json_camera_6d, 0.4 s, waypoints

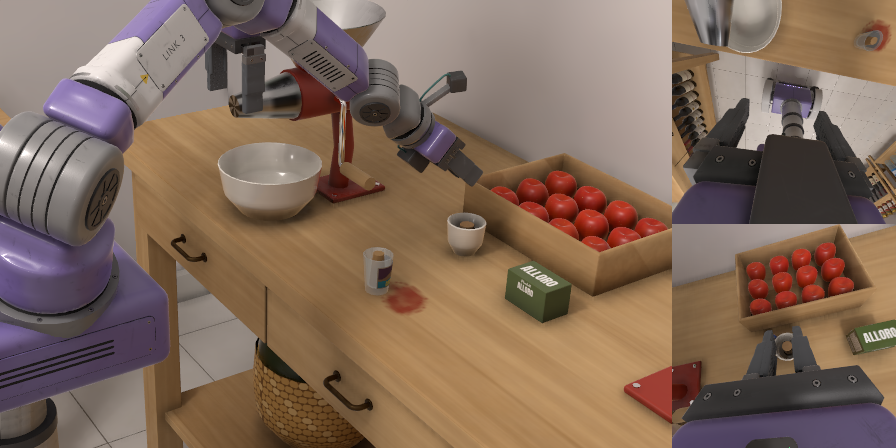R 192 -80 1666, 63 44 64, 50 41 -76, 25. L -144 -188 1592, -3 89 45, 55 39 -74, 94. Camera 819, 3 -89 -45
{"right": {"position": [0.192, -0.080, 1.666], "rotation": [0.601, -0.799, -0.035, 0.498, 0.408, -0.765], "gripper": 0.025}, "left": {"position": [-0.144, -0.188, 1.592], "rotation": [0.835, -0.226, 0.501, 0.549, 0.393, -0.738], "gripper": 0.094}}

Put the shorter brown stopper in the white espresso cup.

{"right": {"position": [0.166, -0.098, 1.625], "rotation": [0.602, -0.798, -0.032, 0.498, 0.407, -0.766], "gripper": 0.082}, "left": {"position": [-0.144, -0.187, 1.592], "rotation": [0.835, -0.227, 0.501, 0.549, 0.393, -0.738], "gripper": 0.094}}
